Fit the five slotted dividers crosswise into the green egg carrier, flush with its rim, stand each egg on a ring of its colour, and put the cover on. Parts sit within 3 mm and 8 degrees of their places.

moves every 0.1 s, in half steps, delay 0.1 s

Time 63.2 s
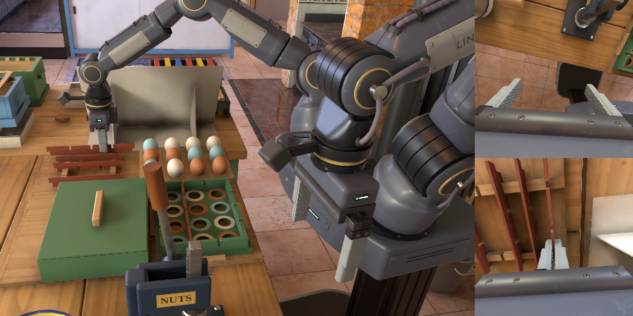C530 R418647511500600500480500598003e483543516 L535593357500600500467500595110e603500377

R540418471500472500500
R558442459499470497500
R555466462500468500500
R545482469500464500500
R544490468500462500500
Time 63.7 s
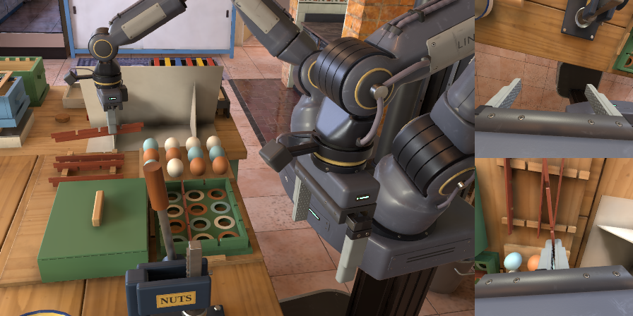C530 R428629503499600500457500590003e493528516 L535593357500600500467500595110e603500377

R550492464501462498500
R564494455500462500500
R574498448500462500500
R580498442500462500500
R580498442499462497500
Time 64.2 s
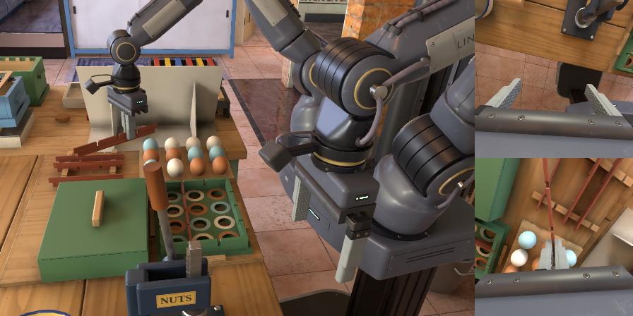C530 R445628491499600500426499567003e501519515 L535593357500600500467500595110e603500377

R583498441499462497500
R580500442500462500500
R581500441500462500500
R580498442500462500500
R579498446500462500500
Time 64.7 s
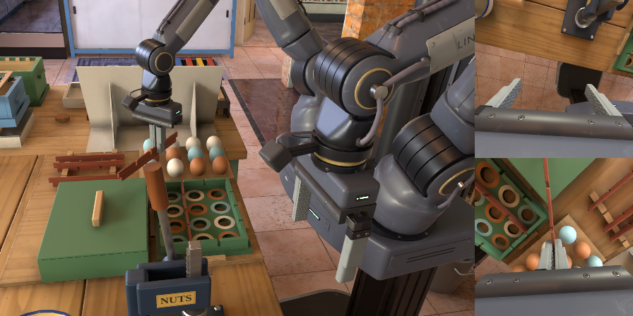C530 R464628476500600500409500541003e506514512 L535593357500600500467500595110e603500377

R576500447498462499500
R564502455499462497500e502496490
R554502464500462500500e497500492
R545504471500462500500e496500490
R543508470500464500500e495502485
